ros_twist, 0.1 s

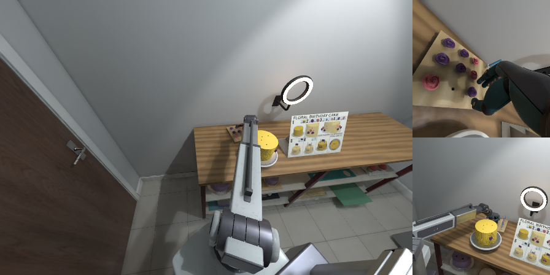R 577 -543 911, -15 -20 -97, 81 -59 0, 36, tips 15 22 122, 24 73 123, 6 73 123, -8 32 78, -18 32 70. Base. Camera 25 131 1655, 62 -33 -71, -47 -88 0

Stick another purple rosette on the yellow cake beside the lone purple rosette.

twist: {linear: {x: 0.005, y: 0.001, z: -0.059}, angular: {x: 0.00, y: 0.00, z: 0.00}}
gripper: {position: 0.031}
thumb: {thumb_x: -0.001, thumb_y: 0.029, thumb_z: 0.000}
index: {index_x: 0.000, index_y: -0.060, index_z: 0.000}
middle: {middle_x: 0.000, middle_y: -0.024, middle_z: 0.001}
ring: {ring_x: 0.000, ring_y: 0.000, ring_z: 0.000}
little: {little_x: 0.000, little_y: 0.000, little_z: 0.000}
cmd_vel: {linear: {x: 0.000, y: 0.000}, angular: {z: 0.00}}
